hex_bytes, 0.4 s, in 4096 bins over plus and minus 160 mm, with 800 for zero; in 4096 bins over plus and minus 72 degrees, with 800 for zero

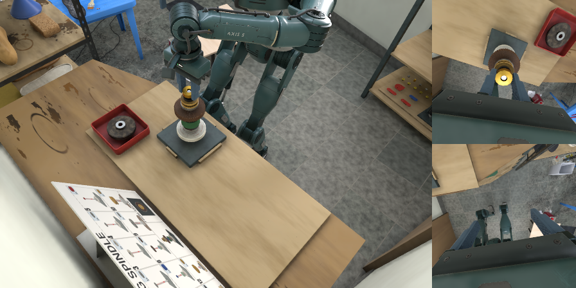R -197 596 977, 0 100 0, -75 0 66, 110. L -55 626 594, 0 100 0, -79 0 62, 33. Base. Camera 857, 2 83 56, 100 -3 0

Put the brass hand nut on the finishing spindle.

8008008008008008000008028048017FF80294FBBE800800800
